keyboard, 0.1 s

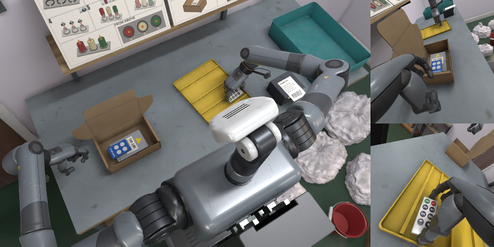R 251 1163 733, 1 100 1, -83 1 -56, 59, tips 15 -11 122, 27 85 126, 6 44 71, -13 40 63. L -363 1039 339, 21 97 -14, -59 1 -80, 16, tips 17 -23 107, 26 -69 109, 6 -44 74, -13 -40 67. Base. Camera 1189, 2 90 44, 100 -3 0

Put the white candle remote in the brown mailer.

R> d1 r2 z2 index 0 1 0
